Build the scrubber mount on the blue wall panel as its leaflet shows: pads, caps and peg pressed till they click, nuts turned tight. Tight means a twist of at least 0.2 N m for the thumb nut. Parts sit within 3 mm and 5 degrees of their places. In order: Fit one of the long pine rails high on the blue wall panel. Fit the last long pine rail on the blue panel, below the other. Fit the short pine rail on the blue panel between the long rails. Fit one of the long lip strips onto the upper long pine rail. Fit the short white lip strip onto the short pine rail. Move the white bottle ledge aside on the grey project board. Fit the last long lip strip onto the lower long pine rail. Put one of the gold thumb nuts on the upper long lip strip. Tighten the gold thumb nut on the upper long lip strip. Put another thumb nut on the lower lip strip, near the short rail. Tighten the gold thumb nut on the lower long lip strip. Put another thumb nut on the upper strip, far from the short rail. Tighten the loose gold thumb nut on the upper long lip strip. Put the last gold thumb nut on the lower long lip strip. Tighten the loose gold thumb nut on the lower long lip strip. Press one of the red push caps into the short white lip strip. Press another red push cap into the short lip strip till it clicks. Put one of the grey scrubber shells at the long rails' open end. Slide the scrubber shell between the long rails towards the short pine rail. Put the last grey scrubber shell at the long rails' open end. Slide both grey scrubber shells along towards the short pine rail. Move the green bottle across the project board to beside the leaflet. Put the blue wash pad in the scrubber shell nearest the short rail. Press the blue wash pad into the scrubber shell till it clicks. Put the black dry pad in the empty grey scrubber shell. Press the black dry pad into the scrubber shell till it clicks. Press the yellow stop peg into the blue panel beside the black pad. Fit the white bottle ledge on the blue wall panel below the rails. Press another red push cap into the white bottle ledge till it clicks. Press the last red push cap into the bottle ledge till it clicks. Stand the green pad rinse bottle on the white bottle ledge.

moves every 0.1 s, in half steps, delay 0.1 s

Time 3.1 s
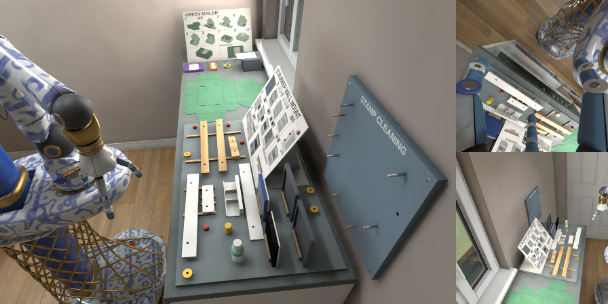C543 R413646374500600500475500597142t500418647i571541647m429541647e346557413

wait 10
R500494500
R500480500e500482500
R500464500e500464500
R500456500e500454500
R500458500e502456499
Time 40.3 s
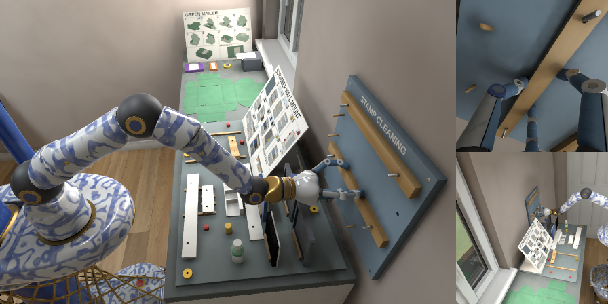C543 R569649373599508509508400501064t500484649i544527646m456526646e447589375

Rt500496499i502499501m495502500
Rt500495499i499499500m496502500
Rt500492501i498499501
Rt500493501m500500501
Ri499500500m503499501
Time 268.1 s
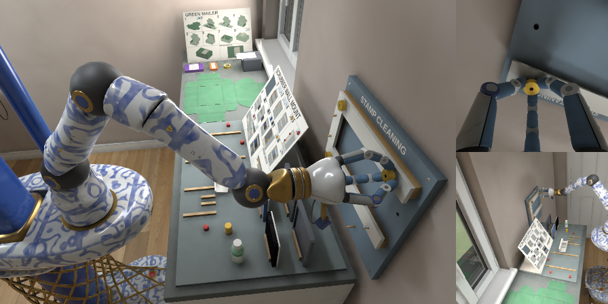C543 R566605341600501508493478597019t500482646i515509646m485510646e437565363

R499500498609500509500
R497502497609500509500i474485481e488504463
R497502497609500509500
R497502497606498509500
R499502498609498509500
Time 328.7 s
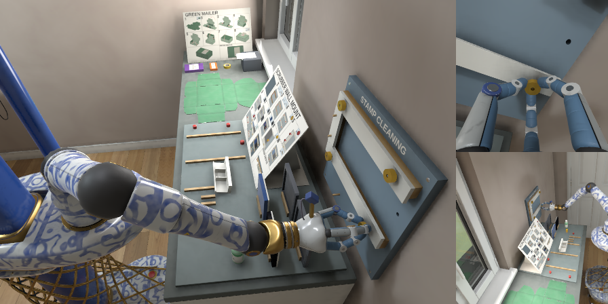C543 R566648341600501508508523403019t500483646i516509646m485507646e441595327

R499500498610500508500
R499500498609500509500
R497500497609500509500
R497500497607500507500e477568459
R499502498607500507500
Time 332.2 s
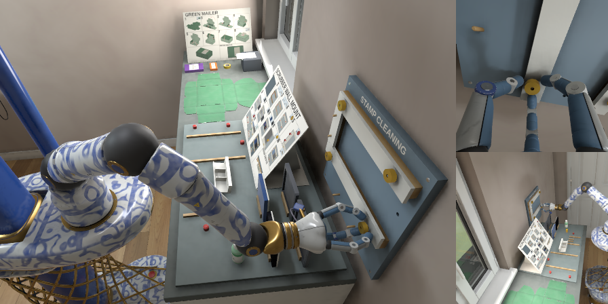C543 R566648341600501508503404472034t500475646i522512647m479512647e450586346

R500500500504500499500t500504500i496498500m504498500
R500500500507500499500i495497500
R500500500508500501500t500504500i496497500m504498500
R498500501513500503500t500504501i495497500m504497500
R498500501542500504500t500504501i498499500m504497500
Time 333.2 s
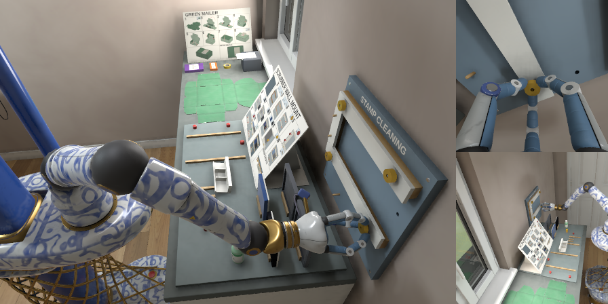C543 R566648341600501508507464407019t500483645i517506646m485510646e445590335

R497500500609498509500i470489481m526482481
R497502500609498509500
R497502500609500509500
R497502500609500509500
R497502500609498509500
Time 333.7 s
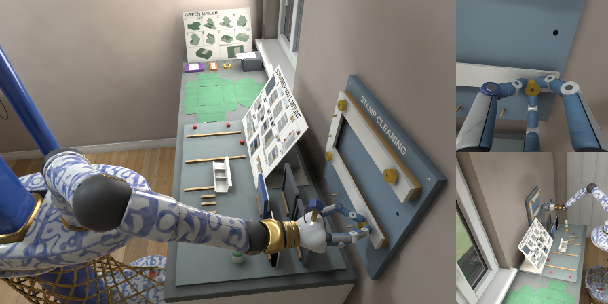C543 R566648341600500507506560420019t500483645i516506646m485510646e439599322

R497502500607498507500i469491481m525481481
R497502500609500509500
R497502500609500509500
R496502501609498509500
R497502503602498507500
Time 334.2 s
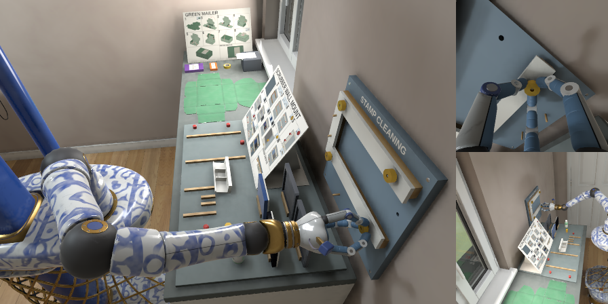C543 R566648341600501508499600507019t500483645i515507646m484509646e432617310

R497502503565500503500
R497502503524500501500
R497500503
hold
Rt500515492i478491487m521487486
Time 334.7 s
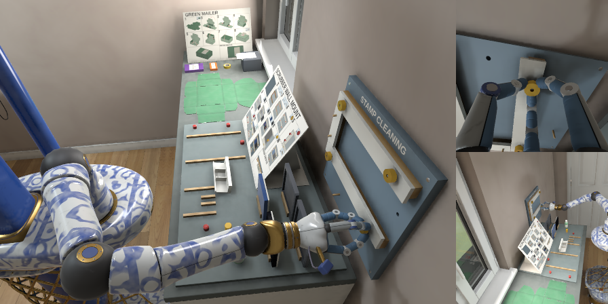C543 R566648341600500508497594535019t500483645i515508646m483509646e430624308

R497500503496500501500t500505498i492497497m508495497
R497500503486500499500t500499500i501500500m500500501
R498502504452498495500t500499500m499500500
R498502504418498492500t500499499i501501499m499501499
R500500503398500493500t500499499i501501499m499501499
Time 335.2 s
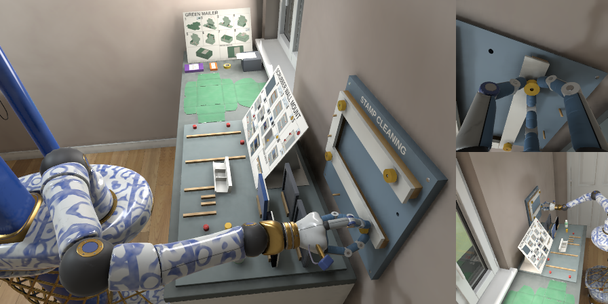C543 R566648341600500509499599513024t500480646i517509647m482509647e431621309

R501500502393502493500t500498499i503501499m497502499
R500500500391500491500t500497500i503501500
R500500500391500491500t500498500m498501500
R500498500391500491500e528436552
R500498500391502491500t500499501i501501501m499501501
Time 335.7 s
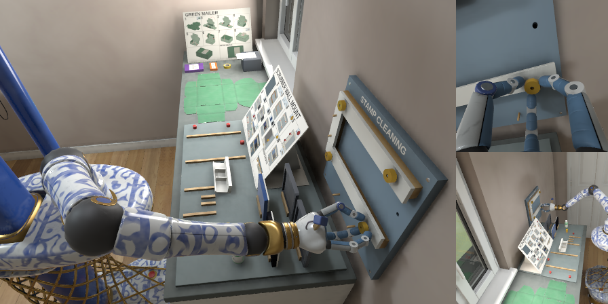C543 R566648341600500509507557418030t500477645i520511646m479511646e438600321

R500498500394502491500
R502500499393502493500t500498501i501502500
R502500499391500491500i501501500m500501500
R500498500391500491500
R500498500391502491500
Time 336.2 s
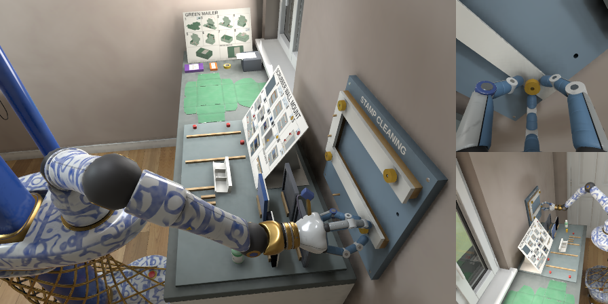C543 R566648341600500509509471405033t500475646i521512647m478512647e444592332

R500500500394502491500
R501500502393500493500
R500500500400500492500
R500498500437502495500
R500500500476502499500
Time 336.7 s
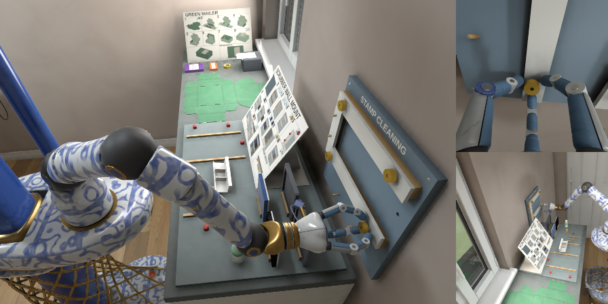C543 R566648341600501509503405468034t500475646i521512647m479513647e449587344

hold
hold
R498500501504500499500t500504500i496498500m504497500
R498500501507500499500
R500500500508500501500t500504500i496498500m504497500
R500500500514500501500t500504500i495498500m505498500
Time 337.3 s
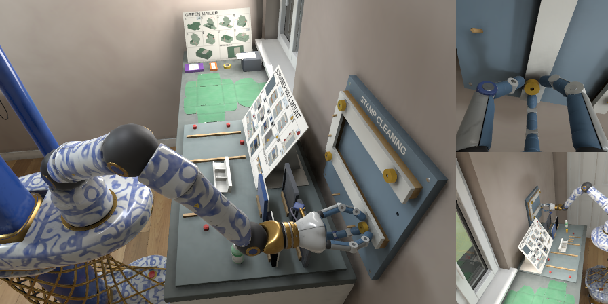C543 R566648341600501508503405469027t500479646i519511647m481510647e449587345

R500500500542500504500t500504500i496498500m505498500
R500500500575500506500t500504501i499500500m501500500
R500500500597500508500t500503499i493496497m506495497
R500500500606500509500t500512494i482490490m516488490
R500500500607498510500t500520488i472485481m526482481
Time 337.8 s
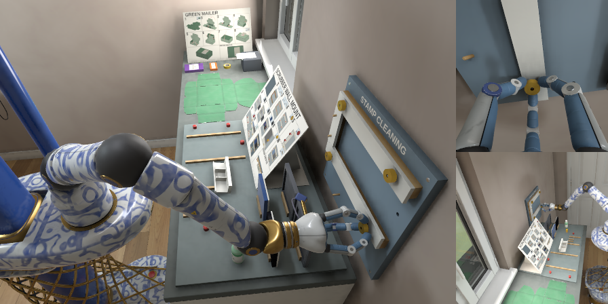C543 R566648341600501508506431428023t500482647i517510647m484511647e447588339

R500502500609498509500t500522487i471484479m528481479
R498500501609500509500i472484480m526481480
R497500500609500509500
R497500500609500509500
R498500501609500509500
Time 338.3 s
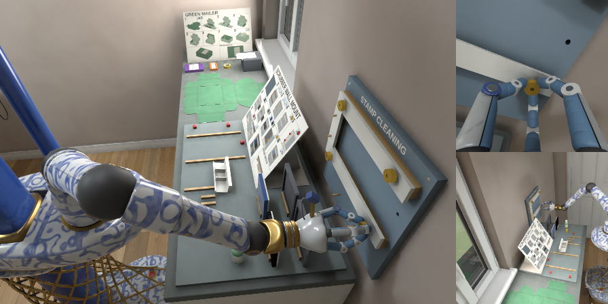C543 R566648341600501508507523403019t500483646i515509646m486511646e441595327

R498502501607498507500
R497502500607498507500
R497500500609500509500m524480481
R498500501609500509500
R498500501607500507500e478574467
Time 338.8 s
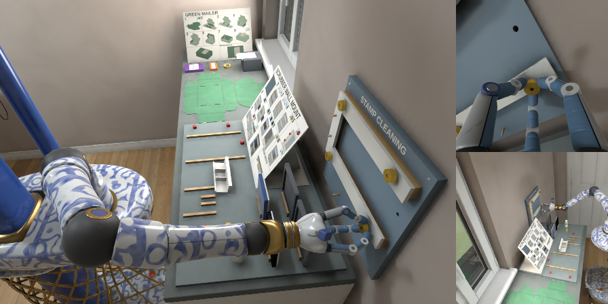C543 R566648341600501508502595467019t500482646i515509646m486510646e435610314

R498500501602500507500
R497500500565500503500
R497500500524498501500
hold
hold
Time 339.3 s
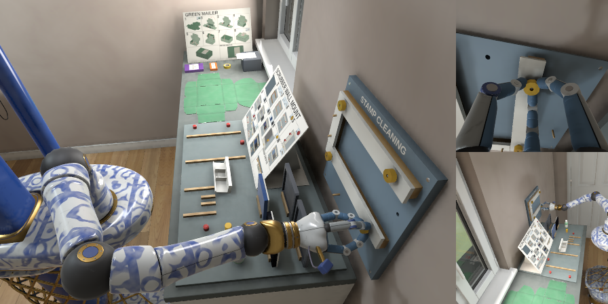C543 R566648341600500509497593535019t500482646i515509646m485510646e430624308

R498500501494500499500t500517491i479488487m520485487
R498500501486500499500t500506498i492496497m507494497
R498500501452500495500t500499500i501500500m500501500
R498500501418500492500t500499500i501500500m500501500
R498500501398500493500t500499499i502500499m499501499e524420532
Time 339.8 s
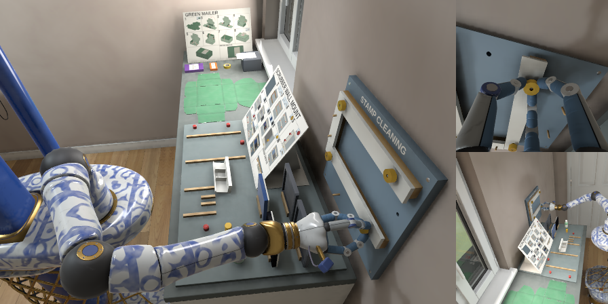C543 R566648341600500509499599513022t500480647i516510647m484510647e432618310

R498500501393502493500t500498499i502500499m499501499
R500498500391500491500t500497500i504502500m496502500
R500498500391500491500t500496500i505502500m496502500
R500498500391500491500
R500500500391502491500i502501500m498501500
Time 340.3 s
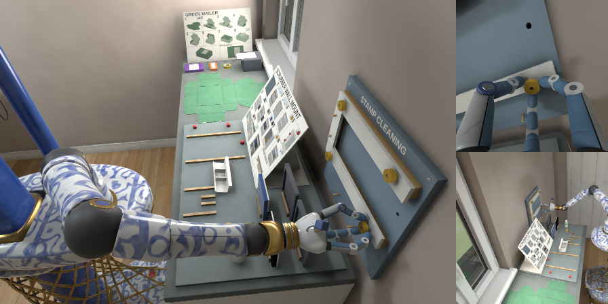C543 R566648341600500509506573431030t500477646i520512646m481512646e437603318

R502500499391502491500m498500500
R503498500391502491500
R501498502391500491500
R500498500391500491500
R500500500394502491500
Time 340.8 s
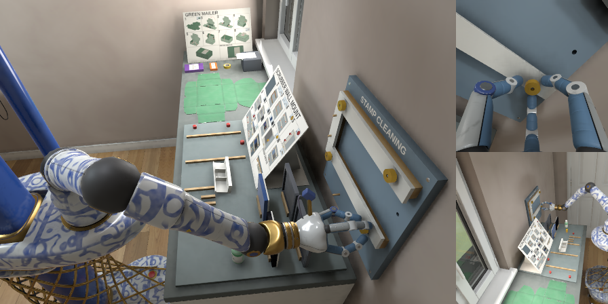C543 R566648341600500509509480402034t500475646i522513646m478512646e444592332

R500500500394502491500
R500500500391502491500
R500500500400502492500
R501498502437500495500
R501500502476500499500
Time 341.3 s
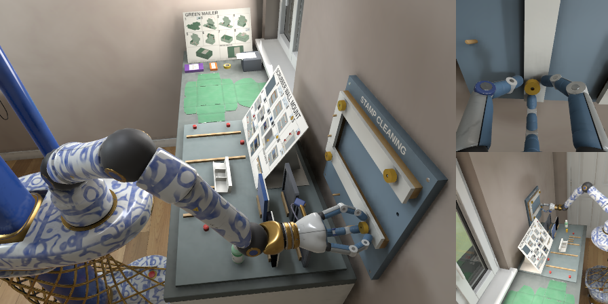C543 R566648341600500508503405468034t500475646i522513646m478512646e450587345

hold
hold
hold
hold
R499500498503500500500t500504500i496498500m504498500
R497498500507500499500
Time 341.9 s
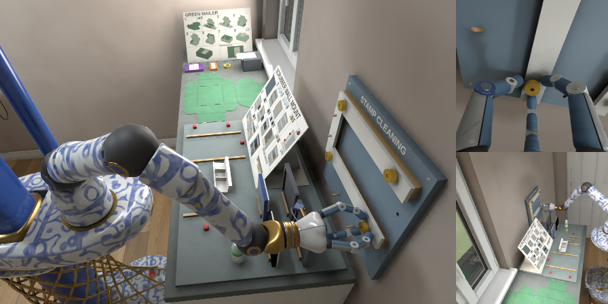C543 R566648341600501508503404472034t500475646i522513646m478512646e450587346

R498498501508500501500i496498500
R500500500514500501500t500504500i496497500m504498500
R500500500542500504500t500504500i496497500m504498500
R500500500576500507500t500504500m500501500
R500500500597500508500t500503499i495498498m505497498
